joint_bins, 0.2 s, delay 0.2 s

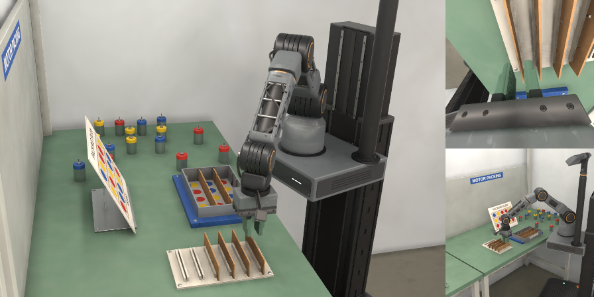R joints -36 44 85 -1 51 -35, 485 313 78, 0 -1 -100, 95 -31 0, 18. Torso joints 487. Base. Camera 1177 1202 770, -51 -76 -40, -84 54 3

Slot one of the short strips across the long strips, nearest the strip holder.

128 128 128 128 128 128 48 128 128 128 128
